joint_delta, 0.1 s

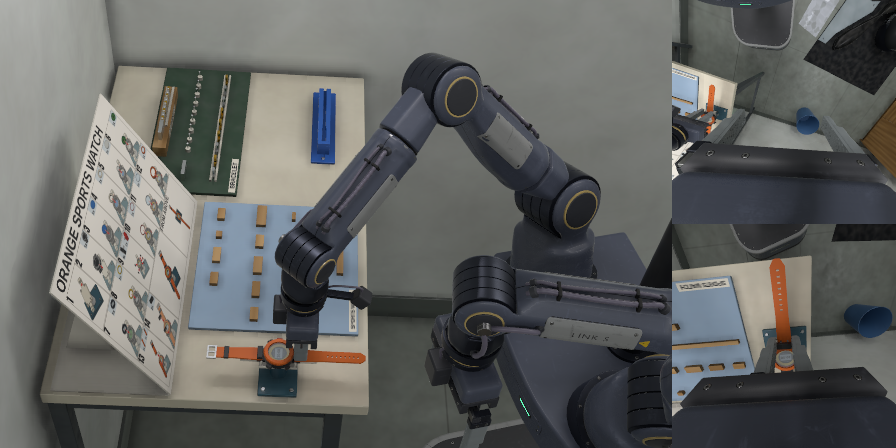R joints -14 45 6 83 -26 62 48, 524 -79 84, 0 0 -100, 26 97 0, 22. L joints -20 8 0 86 -19 93 19, 400 198 321, 0 0 -100, 0 100 0, 110. Torso joints 540. Base. Camera 763 766 1384, -21 -63 -75, -97 25 6

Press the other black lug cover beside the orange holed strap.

R501501499501500498500494 B500500500
